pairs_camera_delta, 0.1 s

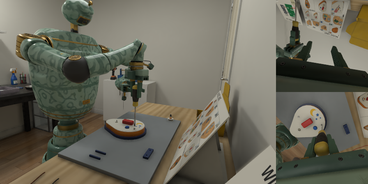R -10 13 765, -3 98 19, 75 15 -64, 29. L 4 -6 975, 59 23 -78, 81 -8 58, 56. Base. Camera 1150, 4 -98 -19

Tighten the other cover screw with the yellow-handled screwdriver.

R: position x=-1 y=+3 z=+2 rotation rx=+0.0 ry=-1.4 rz=-0.3 grip=-10 | L: position x=+0 y=+0 z=+0 | base forward=+0 left=+0 turn_left=+0.0
